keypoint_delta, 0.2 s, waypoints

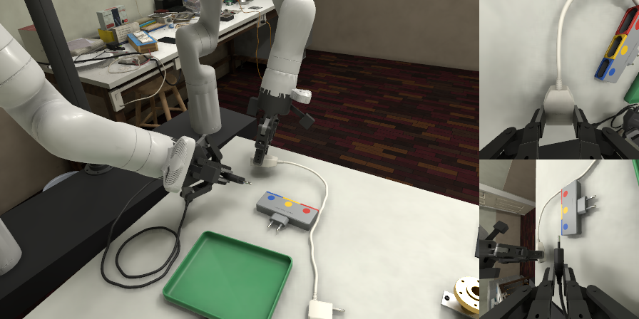R -69 428 551, 61 65 45, -37 74 -56, 12. L 18 465 671, -28 92 -28, -21 -34 -91, 39. Camera 518, -4 58 81, 100 7 0

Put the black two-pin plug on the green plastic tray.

R502496463504519466509500479 L496500485508516532505498518
